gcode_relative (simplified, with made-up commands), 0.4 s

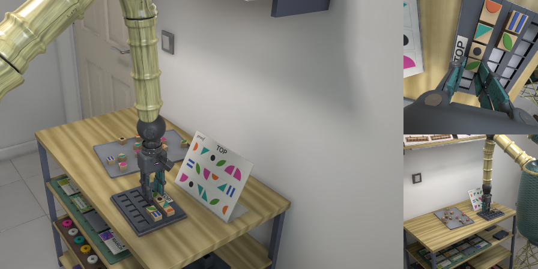R 528 -432 44, 1 0 -100, -83 56 -1, 30. Base. Camera -412 -933 825, 83 30 -47, 36 -93 4

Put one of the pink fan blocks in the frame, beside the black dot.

G91 G1 X10.8 Y5.8 Z25.5 A0.0 B0.0 C0.8 S30.0
